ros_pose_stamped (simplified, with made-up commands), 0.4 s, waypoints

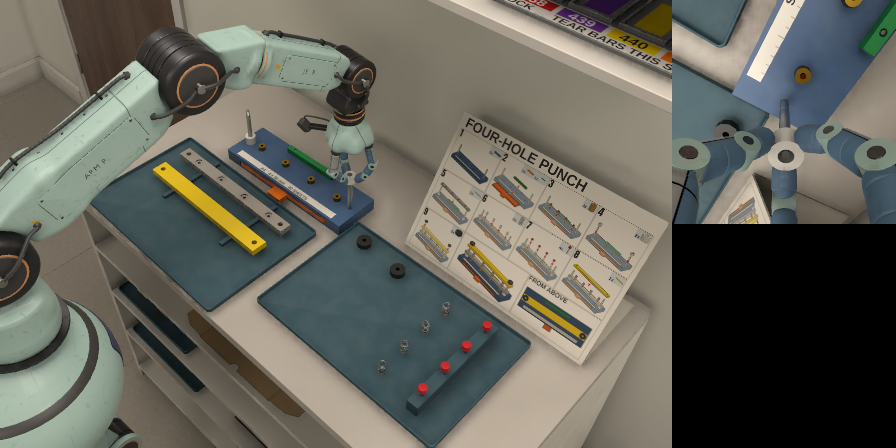R 655 -73 126, 1 -1 -100, 100 2 1, 17, tips 0 -16 146, 15 8 146, -15 9 146. Base. Camera -131 -816 1125, 49 48 -73, 70 -71 0
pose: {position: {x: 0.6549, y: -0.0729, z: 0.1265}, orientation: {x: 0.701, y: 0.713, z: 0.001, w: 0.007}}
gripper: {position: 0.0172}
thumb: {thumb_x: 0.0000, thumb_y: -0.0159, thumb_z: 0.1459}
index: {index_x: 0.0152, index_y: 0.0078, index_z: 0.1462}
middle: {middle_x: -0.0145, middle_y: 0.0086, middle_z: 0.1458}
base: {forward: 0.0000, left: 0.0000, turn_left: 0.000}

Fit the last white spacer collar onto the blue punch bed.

pose: {position: {x: 0.6551, y: -0.0732, z: 0.1212}, orientation: {x: 0.701, y: 0.713, z: 0.001, w: 0.007}}
gripper: {position: 0.0025}
thumb: {thumb_x: 0.0000, thumb_y: -0.0042, thumb_z: 0.1399}
index: {index_x: -0.0003, index_y: -0.0015, index_z: 0.1372}
middle: {middle_x: 0.0010, middle_y: 0.0003, middle_z: 0.1371}
